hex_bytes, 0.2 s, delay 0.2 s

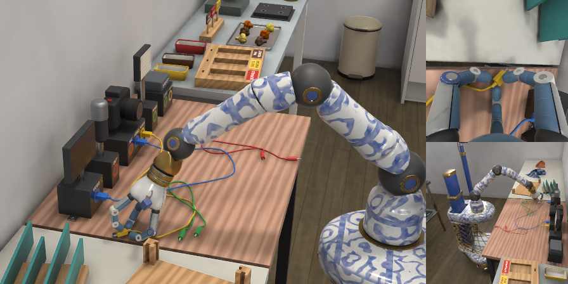R -173 981 1381, -49 84 -23, -75 -27 60, 22, tips 0 -19 133, 16 10 132, -16 9 133. Base. Camera 989, 2 47 88, 100 -3 0

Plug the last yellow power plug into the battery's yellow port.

800800800800800800F3A8008227FE7E37F58018267E57FB800800800
